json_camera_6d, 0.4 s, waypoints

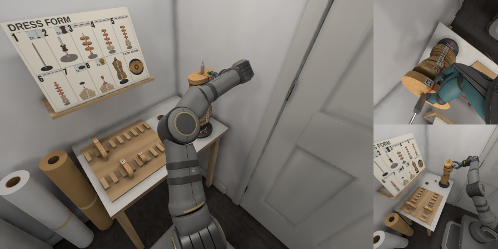R 98 -205 782, -50 -57 65, -3 76 65, 18, tips 13 18 105, 13 60 105, 6 37 62. Base. Camera 717, 0 -74 -67
{"arm": {"position": [0.098, -0.205, 0.782], "rotation": [0.868, -0.303, 0.393, -0.027, 0.762, 0.647], "gripper": 0.018, "thumb": [0.013, 0.018, 0.105], "index": [0.013, 0.060, 0.105], "middle": [0.006, 0.037, 0.062]}, "base": [0.000, 0.000, 0.000]}

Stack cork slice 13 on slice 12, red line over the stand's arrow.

{"arm": {"position": [0.103, -0.191, 0.774], "rotation": [0.820, -0.364, 0.442, -0.015, 0.758, 0.652], "gripper": 0.013, "thumb": [0.013, 0.023, 0.104], "index": [0.013, 0.056, 0.104], "middle": [0.006, 0.037, 0.061]}, "base": [0.000, 0.000, 0.000]}
